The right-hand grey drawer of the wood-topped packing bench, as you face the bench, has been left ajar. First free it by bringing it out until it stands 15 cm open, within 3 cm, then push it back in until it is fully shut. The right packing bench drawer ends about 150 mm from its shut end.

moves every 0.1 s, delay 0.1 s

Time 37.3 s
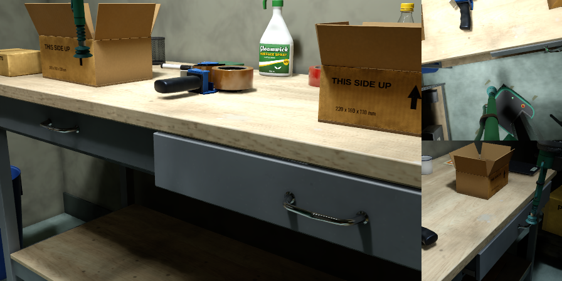C515 R447517465499599513578509438040e392412382

R500499500
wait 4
R506505497502497495500
R513511494504494490500
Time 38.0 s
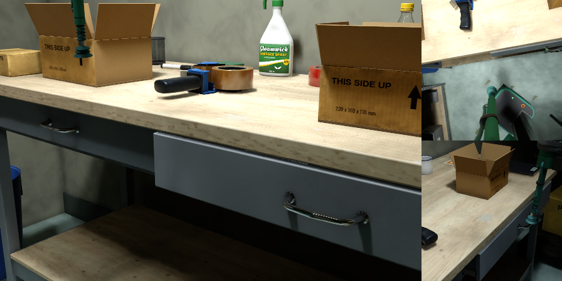C515 R447518465500599514578509438040e391412381

R517515491505492487500
R520517491506492485500
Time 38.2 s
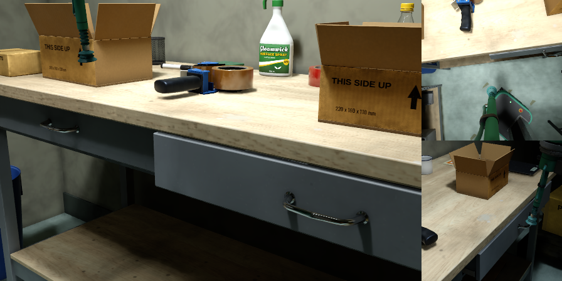C515 R451521463507598517582504443040e389412378

R521519490507492485500
R522519489507491484500
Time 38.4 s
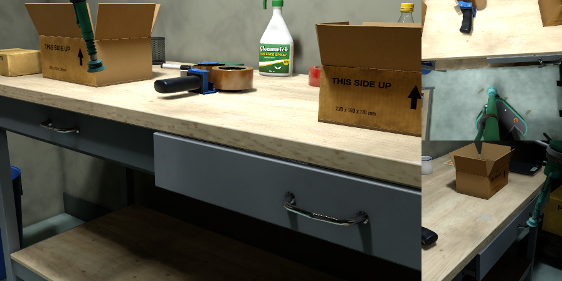C515 R455525461517596523586497448040e386412375

R524520489506492484500
R525521490506492484500
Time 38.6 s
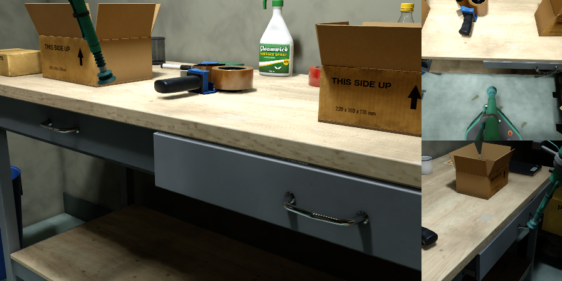C515 R460529458527592529588489454040e385413372

R526523489506492483500
R527523488506493483500
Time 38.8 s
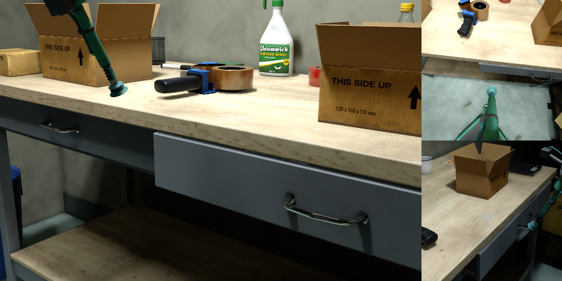C515 R466534456535587535589480459040e384415371

R525521490505494486500
R524518491504494487500
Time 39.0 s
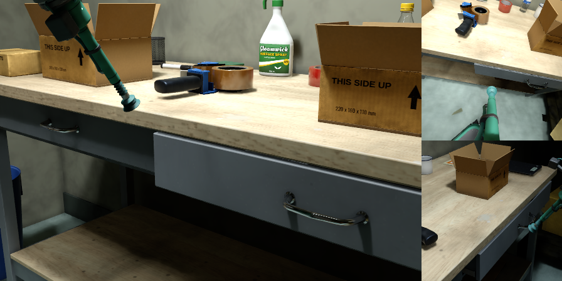C515 R471540453543581540588471462040e386416372

R524518490505495488500
R527520489506495487500
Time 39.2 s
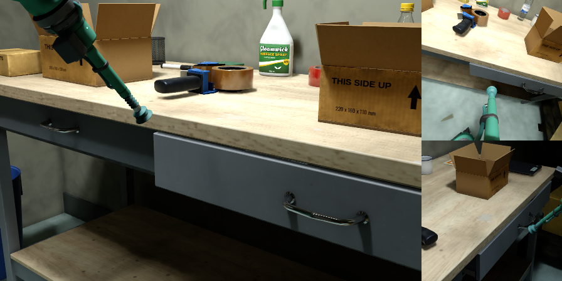C515 R476544451549575544587464465040e390417375

R529522489506494486500
R530522488506495485500
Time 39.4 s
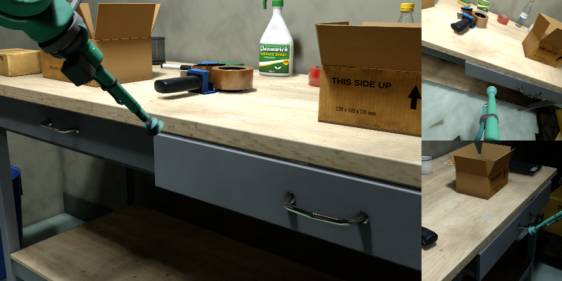C515 R482549449553569549585458467040e396421378

R531523490506495486500
R531523491506496485500
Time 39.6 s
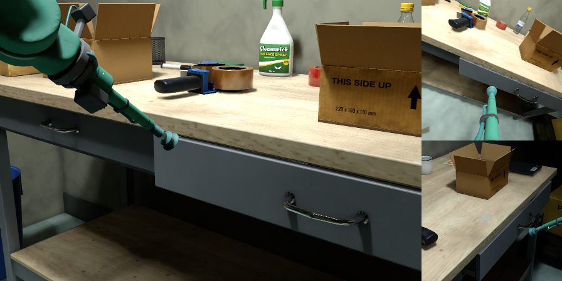C515 R489554446558561555581451469040e404427380

R530523491507496485500
R529522492507495484500
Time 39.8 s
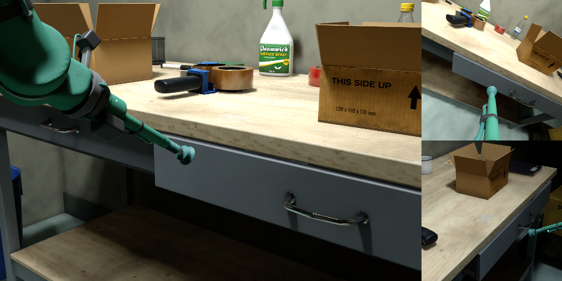C515 R495560444562552559577444469040e414435382

R529521493508495484500
R527519495508496484500
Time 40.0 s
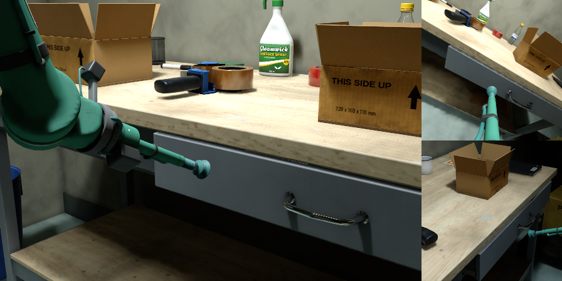C515 R502565443564541564571437469040e424446382

R524517497507496484500
R522514499506496483500
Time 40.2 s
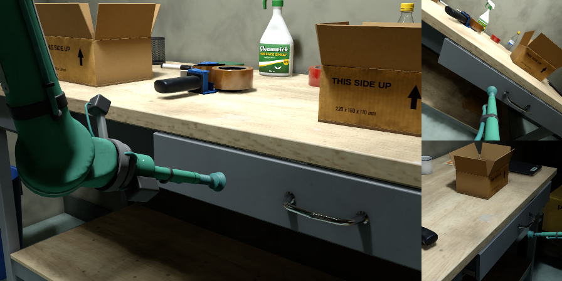C515 R508569441566530569565431468040e432457381

R521512501506496483500
R519510503506495484500
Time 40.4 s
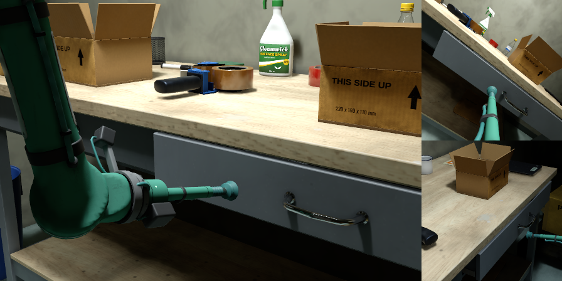C515 R513572441567518572556424467040e438468380

R514507504505495486500
R509503505503497489500
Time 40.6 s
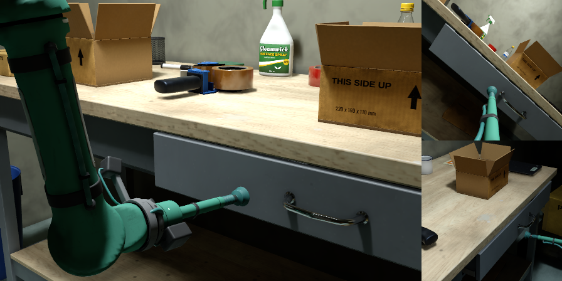C515 R517575442565507575549420466040e443478379

R505500505502498493500
hold
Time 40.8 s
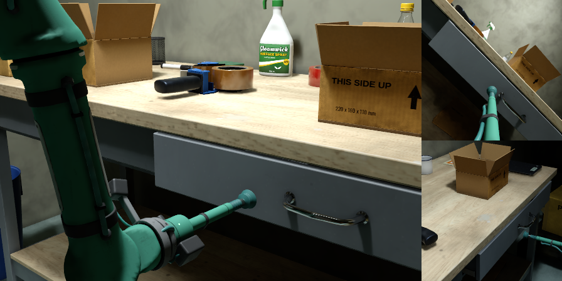C515 R518575443564501577544417465040e444482379

R500499500
Re525492507
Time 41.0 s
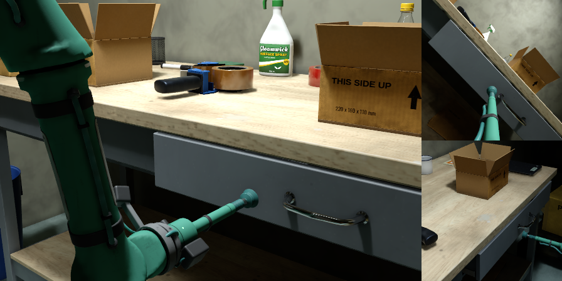C515 R519575443563500577543417465040e445483379

hold
hold
R506499507
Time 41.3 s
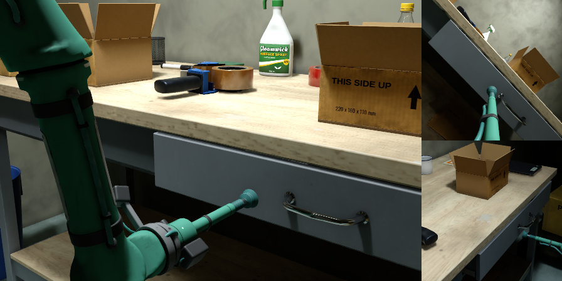C515 R519575443563500577543417465040e444483379

R512499515
R514499519
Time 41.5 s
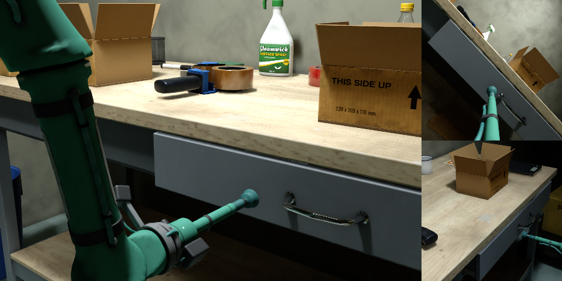C515 R521575445563500577543417465040e445483381

R514499518
R511500515
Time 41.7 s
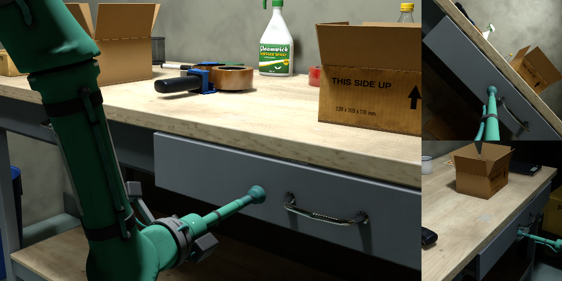C515 R524575449563500577543417465040e446484383

R508499511
R504499506
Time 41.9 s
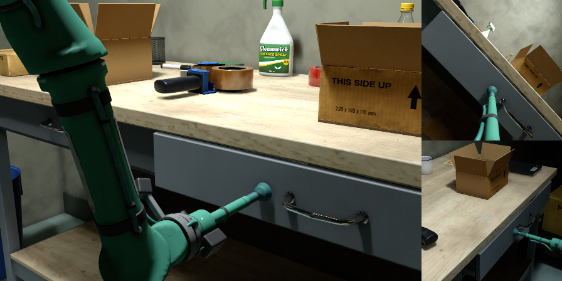C515 R526575452563500577543417465040e446485385

R503499503
R502499502
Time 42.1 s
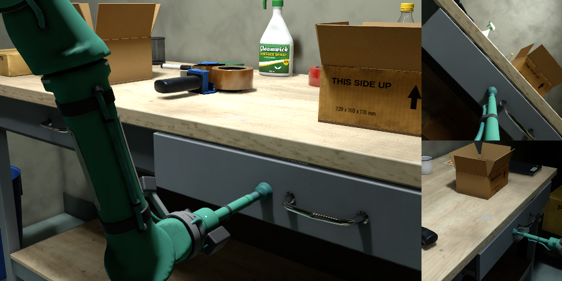C515 R527575453563500577543417465040e446485385

hold
hold
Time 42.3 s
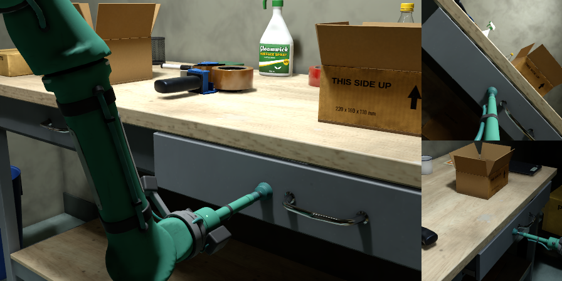C515 R527575453563500577543417465040e446485385

R500499501500500500460
hold
hold
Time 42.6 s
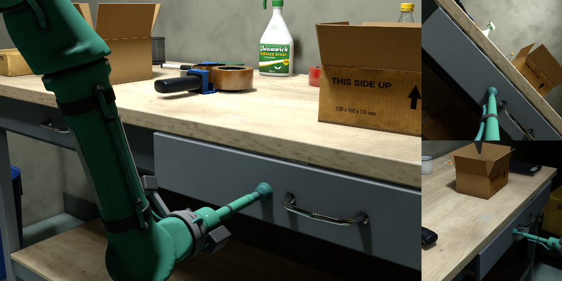C515 R527575453564500577543417465040e446485385

hold
hold
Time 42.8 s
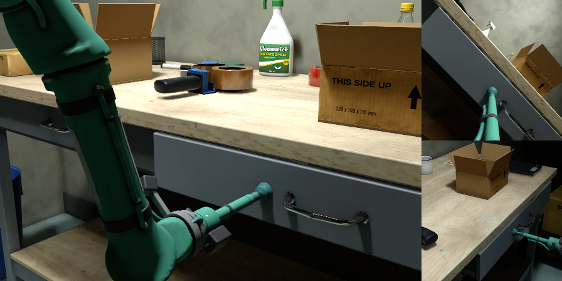C515 R527575453564500577543417465000e446485385

hold
R499499499
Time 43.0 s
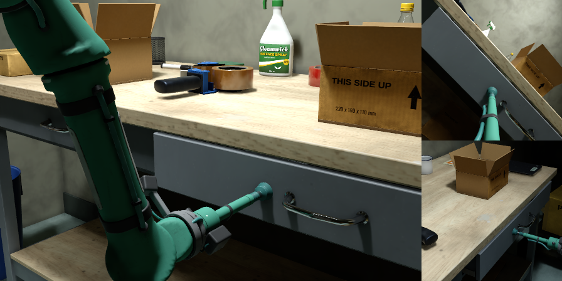C515 R527575453564500577543417465000e446485385

R496499495
R490499488
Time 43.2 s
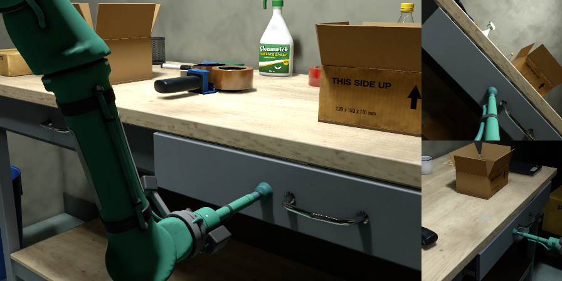C515 R527575453563500577543417465000e446485385

R484499481
R481499477
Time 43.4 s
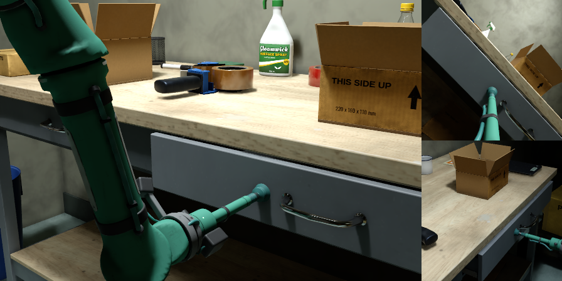C515 R524575450563500577543417465000e446484383

R480499477
R481499477
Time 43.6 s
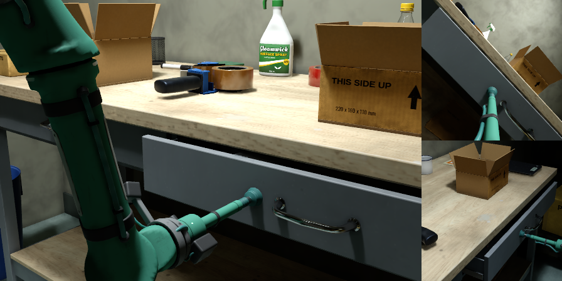C515 R520575445564500577543417465000e445483380

R481499477
R483499480
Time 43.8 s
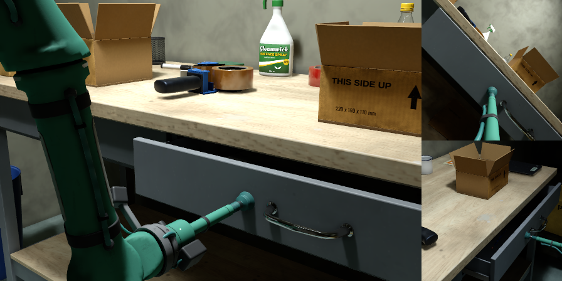C515 R516575440563500577543417465000e444482377

R487499484
R491499490
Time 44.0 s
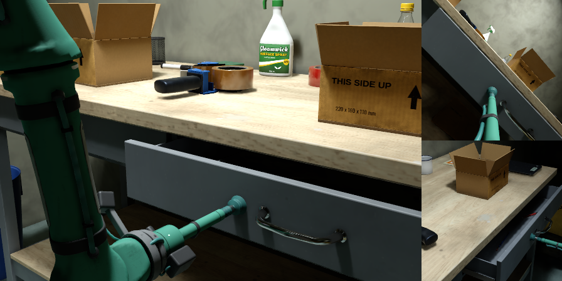C515 R513575437563500577543417465000e444481375

hold
hold
